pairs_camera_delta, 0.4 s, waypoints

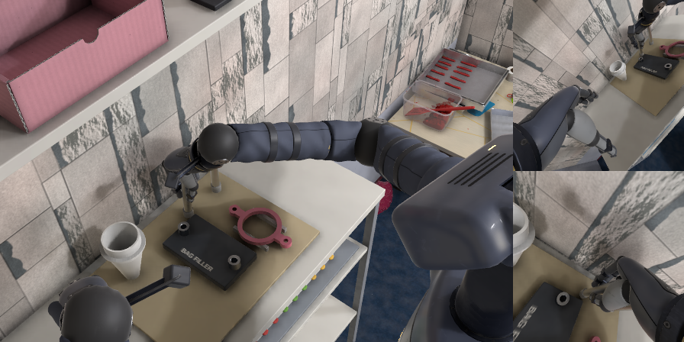R -149 45 1270, 3 68 73, -75 -46 47, 10, tips 15 31 124, 21 56 126, 4 58 126, -12 50 122, -28 52 109. L -204 220 847, 3 68 73, 54 60 -58, 96, tips 15 12 123, 21 -106 124, 4 -106 125, -13 -107 122, -28 -104 102. Camera 1032, -3 -68 -73

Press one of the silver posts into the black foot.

R: position x=-1 y=-17 z=-18 rotation rx=+0.3 ry=-0.6 rz=-0.4 grip=-10 thumb thumb_x=+1 thumb_y=+11 thumb_z=-3 index index_x=+0 index_y=-9 index_z=-3 middle middle_x=+0 middle_y=-3 middle_z=-2 ring ring_x=+0 ring_y=-1 ring_z=+0 little little_x=+0 little_y=-1 little_z=+0 | L: position x=+0 y=-1 z=+0
